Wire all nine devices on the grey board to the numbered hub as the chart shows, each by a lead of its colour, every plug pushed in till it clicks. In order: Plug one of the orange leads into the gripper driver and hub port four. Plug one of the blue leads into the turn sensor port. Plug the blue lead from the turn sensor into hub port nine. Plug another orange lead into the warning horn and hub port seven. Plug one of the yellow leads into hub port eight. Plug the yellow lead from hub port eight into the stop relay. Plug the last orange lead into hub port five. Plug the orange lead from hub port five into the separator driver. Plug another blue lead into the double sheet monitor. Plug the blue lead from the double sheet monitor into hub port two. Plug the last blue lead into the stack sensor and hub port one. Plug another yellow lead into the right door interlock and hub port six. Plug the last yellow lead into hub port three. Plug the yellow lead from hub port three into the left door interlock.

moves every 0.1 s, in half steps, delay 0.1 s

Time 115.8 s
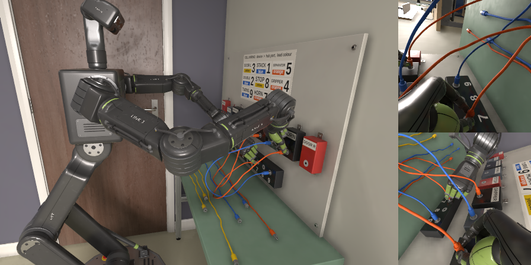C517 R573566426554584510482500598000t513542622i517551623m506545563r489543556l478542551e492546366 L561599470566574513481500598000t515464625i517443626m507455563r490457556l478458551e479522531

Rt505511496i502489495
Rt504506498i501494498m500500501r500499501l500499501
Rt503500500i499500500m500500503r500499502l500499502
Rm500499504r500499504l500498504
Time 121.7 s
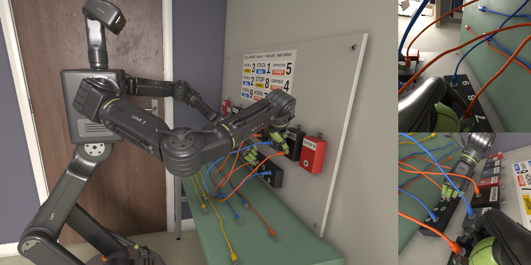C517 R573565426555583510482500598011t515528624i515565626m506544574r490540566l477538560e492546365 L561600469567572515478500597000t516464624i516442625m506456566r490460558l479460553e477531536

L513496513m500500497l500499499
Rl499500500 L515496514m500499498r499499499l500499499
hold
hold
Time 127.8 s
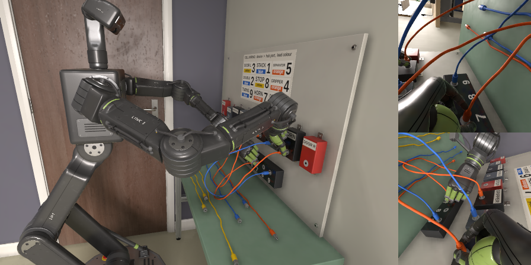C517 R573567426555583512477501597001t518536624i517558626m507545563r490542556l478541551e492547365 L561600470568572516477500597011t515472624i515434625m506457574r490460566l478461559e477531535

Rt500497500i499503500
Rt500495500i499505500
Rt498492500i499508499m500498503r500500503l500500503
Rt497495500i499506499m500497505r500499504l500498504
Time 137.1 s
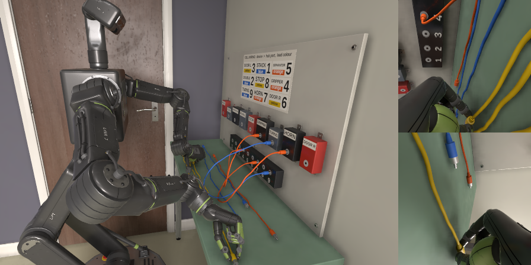C517 R527621368517571431598491515002t514533625i516557626m506544565r490543558l478541552e457556339 L498622518483571569406509467003t509472625i518451625m507457566r490459558l479460553e475542536

R493466515t501507498m500500501r500499500 L488464491m500499498r499499498l500499498
R491452525498498500500m500499501 L479448485
R488434536498494500500r500500501l500500501 L470430477e507466495
R485420542500488500500 L468418468500502500500m500499499r500498499e514440481
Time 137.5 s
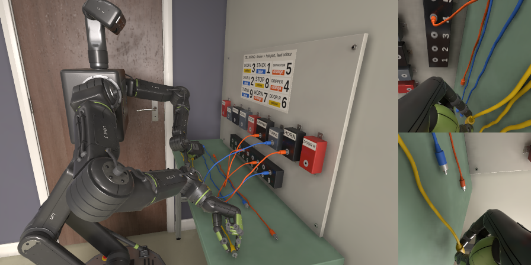C517 R526615371518570431598490516003t514533625i516557626m506544565r490542558l479541552e457554338 L496615516483571569406509467003t509472625i518451625m507456564r490459556l478459551e476538537

R485416542500478500500 L479412463500506500500e517422469
R488422538498470502500t501508498 L494414462502512500500
R504430536498466502500t500509497i501492497 L505432466502522502500e505438477
R521440533498466502500t500507498i501494498 L511450476502532502500e501442488
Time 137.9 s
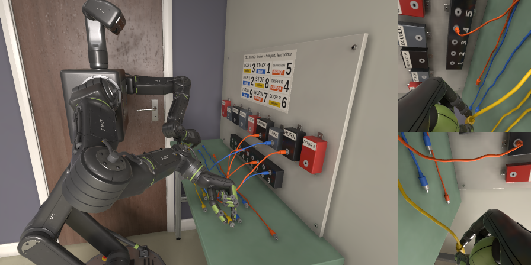C517 R524598380528570434595491531002t514533624i516557626m507544566r490542558l478541553e457547336 L492597508487571570404510472004t509472625i518451625m507455563r490457555l478458551e478524533

R532444534498466502500t501508498i501493498 L512460482502536502500e497450497
R535442536500466502500t501509498i501492498 L512464484502536502500e495454505
R531446548500466502500t502510497i502490497m500501499r500500499l500500499 L512464484502536502500e492454508
R526450561498464500500t502511497i502489496m500501498r500501498 L514462485502536502500e488450508
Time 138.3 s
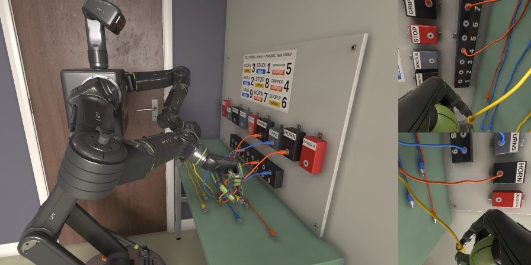C517 R531586387543570442584493554002t513534624i516558626m507544566r490542558l478541553e457540334 L496588503503570572400508497004t509472625i518451625m507455563r490457555l478458551e478513532

R514464577498464500500t501513496i502488495l500501498 L514464485502536502500e486456515
R508472586500466500500t501514496i502487495m500500498 L516466485500536502500e483458521
R501476588500466502500t501512496i501489496 L519468486500538502500e480462526
R497476587498464502500t501508498i501493498 L523472487500536502500e480476537
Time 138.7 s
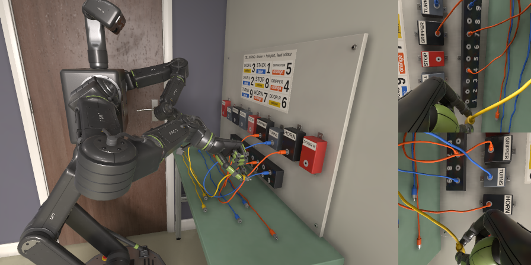C517 R535578403556569454567494574002t513534624i516557625m507545564r490543556l478542551e463543337 L500581499522569569403506524004t509472625i518451625m507455563r490457555l478458551e475503535

R491474586498464500500t502507498i501494498m500500501l501499501 L527472488500536502500e479492549
R487476585500466500500r500499501 L527474488502536502500
R484476584500466502500m500499502 L529476488502538502500
R480476582500464502500t501507498r500499501l500500501 L529478488500538502500t506481496
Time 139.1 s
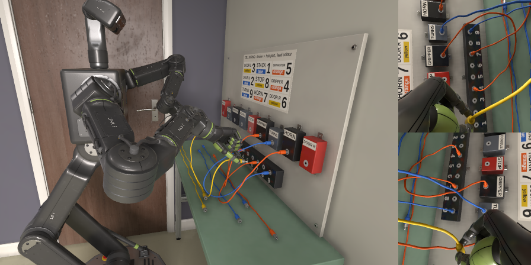C517 R535573422566569469546496589003t513533624i516557625m507545564r490543557l478541552e470548344 L507575496538569561413504549004t509472625i518451625m507455563r490457555l478458551e470499543

R475474578498464502500 L531476488500536502500
R471476576498464502500m500500501e536498530 L531478488500536502500
R474484570500464502500 L531478488500538502500e470482534
R486498563500466502500 L531478490500538502500e471482530
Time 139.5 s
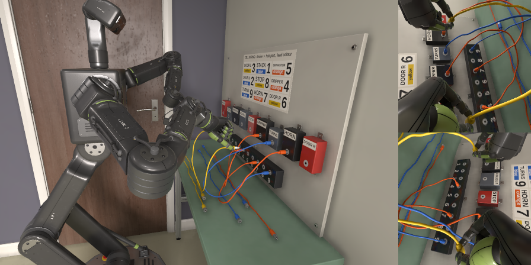C517 R530568440571570486521498598002t513533624i516557625m507544565r490542558l478541552e478550351 L514571492552569550430502571004t509471625i517450625m507455563r490457555l478458551e465495551

R513522546500466502500t501509498i501492498 L531478490500536502500e474486527
R541544529500464502500t501510497i501491497m500501499r500501499l500500499 L533478491500536502500e474486523
R556556516500466500500t502511497i502489497m500501498 L535482491500536502500e480488518
R563560512500468500500t502513496i502488496l500501499 L540484494500536502500e485490511
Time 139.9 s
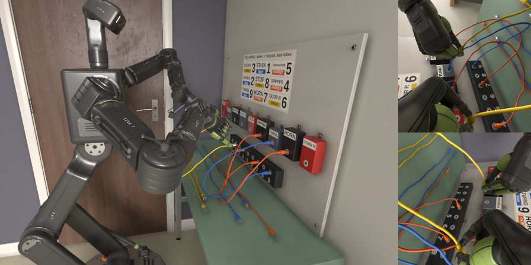C517 R533573451571571504495499600002t513534624i516558626m507544565r490542558l478541552e481550354 L522567490562570534452500587004t509471625i517450625m507455563r490457555l478458551e459491557

R567566513500476500500t502514496i502487495r499501499 L553494501500534502500e496494499
R568568515500486500500t503514496i502486495m500500499 L567502511500530502500e507496487
R564564516 L576512517500518500500e522506476
R556556514 L578516519
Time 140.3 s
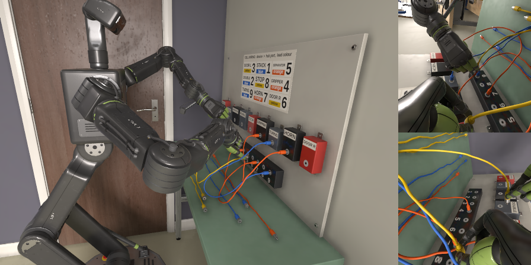C517 R547587454569571516478500598002t513534624i516557625m507545563r490543556l478542551e484552358 L534565489568571518474499597004t509471625i517450625m507455563r490457555l478458551e458489556

R541544511 L560516515
R527530506 L541510509
R512512503t503513496i502488496 L519504506
Rt502509498i501492498
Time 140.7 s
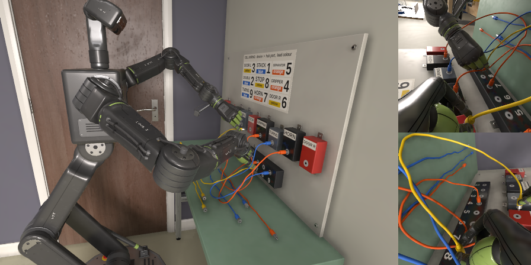C517 R558597456569571516477499597002t513534624i516557626m507545563r489543556l478542551e488556365 L548569492568571517477499597004t509471625i517450625m507455563r490457555l478458551e463492551

R498498502t502508498i501494498m500500501r500499501 L496498501
R498498502i501493498m500499502l501499501
Rr500499502
Rm500499502l501499501
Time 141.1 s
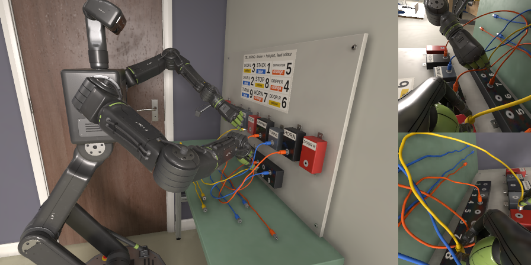C517 R558597456569571516477500597002t514533625i516557626m507545564r490542557l478542552e488556366 L549569492569571517477499597004t509471625i517450625m507455563r490457555l478458551e463492551

hold
R498500502
Lt505482495i502516493
hold
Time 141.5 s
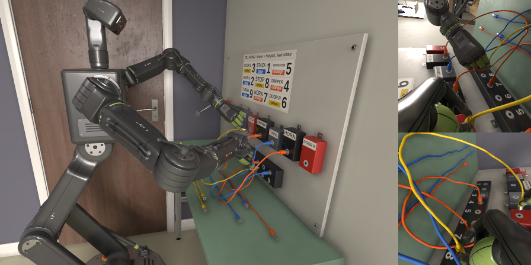C517 R558598457569571516478500597002t514534625i516558626m507544566r490542558l478541553e488556366 L549569492569571517477500597004t509471625i518450625m507455563r490457555l478458551e463492551

hold
hold
Lt507484496
hold
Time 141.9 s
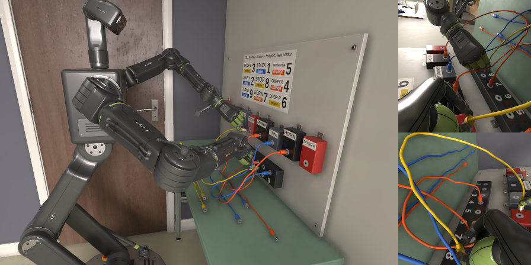C517 R558598457569571516478500597002t514534625i516558626m507544566r490542558l478541553e488557366 L549569492569571517477500597002t508470624i520450625m507455563r490457555l478458551e463492551

hold
hold
L500498498500490498500t508484496
L503498495501482496500
L504498493501476496500
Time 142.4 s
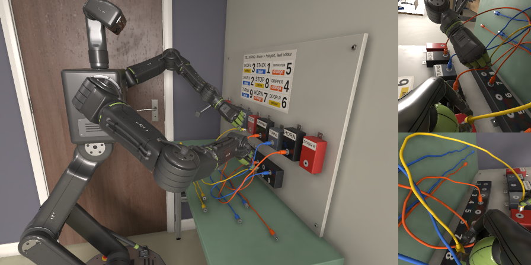C517 R558598457569571516478500597002t514534625i516558626m507544566r490542558l478541553e488557366 L549569492568570520472500596002t508470625i520450625m507455563r490457555l478458551e464493551

L506498493501472494500t509484496
L508498492503470495500
R498496500500498500500 L508498492503470495500
R506496501499498504500 L507498495501476496500
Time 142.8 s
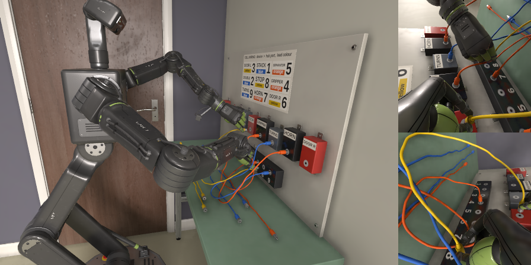C517 R558598457569571516477500597002t514534625i516558626m507544566r490542558l478541553e488557366 L551569491565567535453499589002t509470625i520450625m507455563r490457555l478458551e467496548

R513496505499498506500 L506498499500486498500
R516496510499498506500 L508496502500494498500
R514496509497498505500 L507498504
R511496506 L505498503499500504500
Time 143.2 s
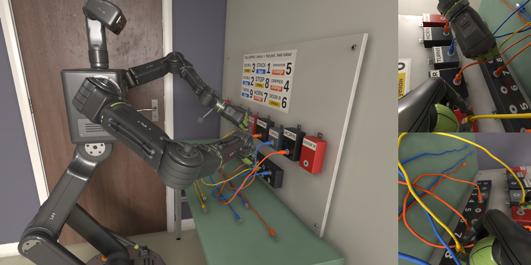C517 R561598457566574517476499597002t514533625i516558626m507544566r490542558l478541553e490556368 L553569490562566541445500584002t509470625i520450625m507455563r490457555l478458551e469497544

R507496504 L503496503498500510500t510484496
R504496501 L503494503496500518500e501486486
R502496500 L503494503495500523500e501486484
hold
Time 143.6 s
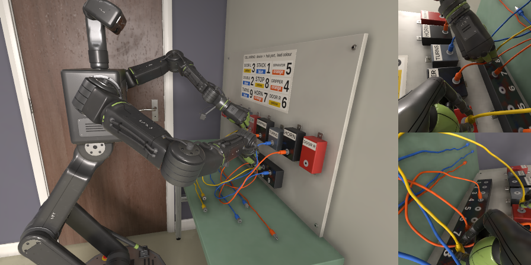C517 R563597458565574516475500597002t514534625i516558626m507544566r490542558l478541553e491555370 L554569491556573540445496584003t510471625i520450625m507455563r490457555l478458551e469495542

R502498502t501509498i501491497l500500501 L500496502499500506500
Rt502510498i502490497
Rt502511497i502489496m500501499r500501499l500501499
Rt501513496i502487496m500501498r500501498 L498500502
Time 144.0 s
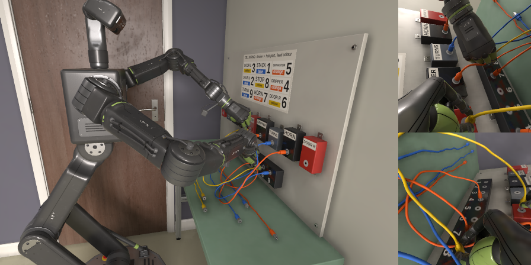C517 R563597458565574516475500597002t515534625i516557626m507544566r490542559l478541553e491555371 L555569491552576539445494584003t511471625i520450625m507455563r490457555l478458551e469493540

Rt501515495i502485495
Rm500500498l500500499 L500500502e503512505
Rt502516495r500500499 L501500504e502514509
Le502514509
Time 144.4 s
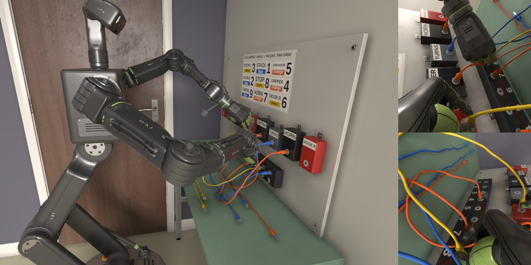C517 R563597458565574516475500597002t514534625i516557626m507545563r490543557l478542551e491555371 L555569491552576539446494584004t511471625i520450625m507455563r490457555l478458551e469494541

L503498507
L505500507e505518507
L505500507t505483496e504520511
hold
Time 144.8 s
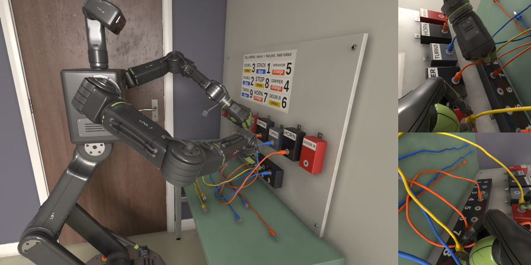C517 R563597458565574516475500597001t515534625i516557626m507545563r490543556l478542551e491555371 L555569491552576539446494584004t512471625i520450625m507455563r490457555l478458551e470496542

hold
hold
hold
Rt502518494i503482493 L501494506t505479494i501520491r500500501
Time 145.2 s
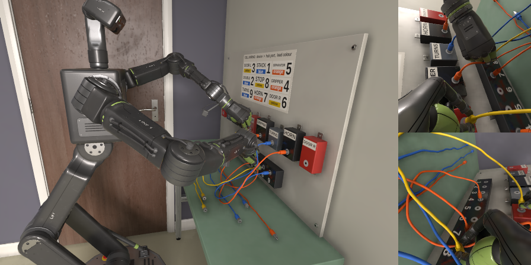C517 R563597458565574516475500597001t515534625i516557626m507545563r490543556l478542551e491555371 L555569491552576539446494584004t512472625i520450625m507455563r490457555l478458551e470498543

Rt503527489i505474488 L500492508t506471490i503528485m500500501l500500501
R503496503t504529488i506472486 L502492509t507468488i504529483
R511496505i506472486 L508496510t509467488i505527485
R520496504 L514496511m500500499r500500499
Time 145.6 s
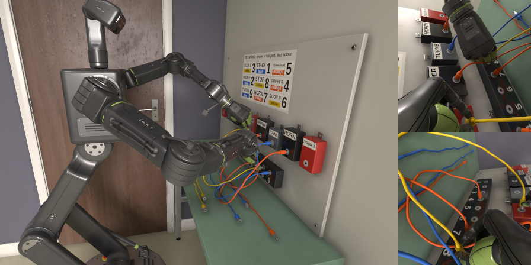C517 R564597458565574516475500597001t515535625i516556626m507545563r490543556l478542551e491555371 L556568492552576539446494584000t510465624i519461621m507455563r490457556l478458551e470497543

R524496503 L516500512t508479493i503513493e506516499
R524496503 L516502512t507486496i501507496m500500501r500501500l501500500e505522505
R524498503 L512504513t507499500i500498501m500501502r500501502l501501501e503518507
R518498502 Lt506504502i499494503m500501504r500501503l501501502e501510506
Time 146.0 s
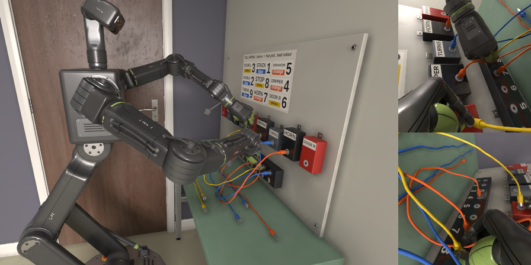C517 R566597459565575517475500597000t518535625i516556626m507545563r490543556l478542551e493556373 L558568492552576539446495584000t509453620i520466618m507455563r490458556l478458552e470499543

Lt506504502m500501504r500501504l501501503
Lm500501504l500501503
Lr500500503
R516500501 Lm500500502
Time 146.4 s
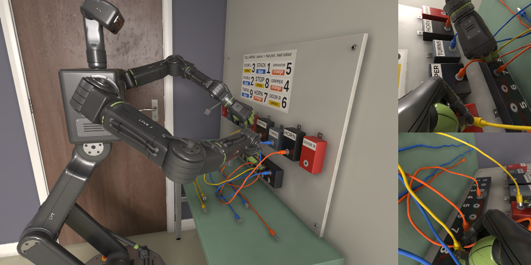C517 R566597459565574517475500597000t518535625i516556626m507545563r490543556l478542551e493556374 L558568492553576539446495584000t509455621i519464620m507457568r490459559l478460555e470501544

Lt507505503i499494503m500499500
R514500501 Lt506505502r500499501
R508498502 L505502507t506505502i500494503m500500499
R502498502i505473487 L500502502i500494503
R502498502t499521492i503481492m500500502r500499502l501500501 L500500502t506508502i500489504m500501501r500500502l501500501
